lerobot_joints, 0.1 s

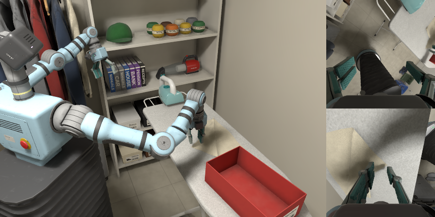R joints 30 64 81 63 -108 135, 377 -531 933, 15 2 -99, -59 80 -8, 34. L joints 101 -13 13 25 -113 15, 520 17 1101, -8 -34 -94, -12 -93 35, 120. Torso joints 293. Camera -481 -766 1624, 78 36 -52, 40 -92 -3
{"right_j1.pos": 30.5, "right_j2.pos": 64.5, "right_j3.pos": 81.4, "right_j4.pos": 62.6, "right_j5.pos": -108.0, "right_j6.pos": 135.3, "right_grip.pos": 28, "left_j1.pos": 101.1, "left_j2.pos": -12.6, "left_j3.pos": 13.4, "left_j4.pos": 25.1, "left_j5.pos": -112.6, "left_j6.pos": 14.6, "left_grip.pos": 100, "t1.pos": 293.1}

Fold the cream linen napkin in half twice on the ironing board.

{"right_j1.pos": 30.1, "right_j2.pos": 61.1, "right_j3.pos": 80.6, "right_j4.pos": 59.6, "right_j5.pos": -109.1, "right_j6.pos": 137.2, "right_grip.pos": 28, "left_j1.pos": 99.9, "left_j2.pos": -12.6, "left_j3.pos": 16.2, "left_j4.pos": 25.2, "left_j5.pos": -114.0, "left_j6.pos": 15.3, "left_grip.pos": 100, "t1.pos": 293.1}
